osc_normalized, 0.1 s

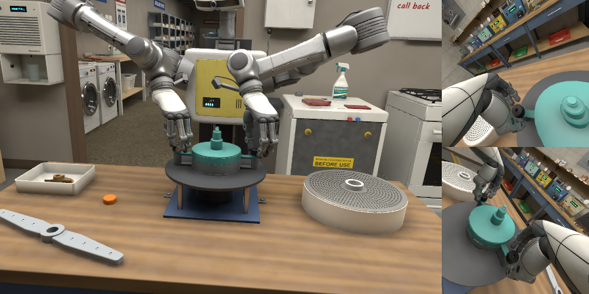R 551 -101 974, 0 -1 -100, 82 57 0, 38, tips 14 23 134, 26 78 135, 7 78 135, -11 43 71. L 553 111 975, 1 -1 -100, -82 -57 0, 38, tips 14 -23 134, 26 -78 136, 7 -78 135, -11 -44 71. Base. Camera 1382 56 1245, -95 -5 -31, -6 100 4

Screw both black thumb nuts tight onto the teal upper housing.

[0.000, 0.000, 0.000, 0.000, 0.000, 0.000, 0.26, 0.000, 0.000, 0.000, 0.000, 0.000, 0.000, 0.000, 0.000, 0.000, 0.000, 0.000, 0.000, 0.000, 0.000, 0.000, 0.000, 0.000, 0.000, 0.27, 0.000, 0.000, 0.000, 0.000, 0.000, 0.000, 0.000, 0.000, 0.000, 0.000, 0.000, 0.000, 0.000, 0.000, 0.000]
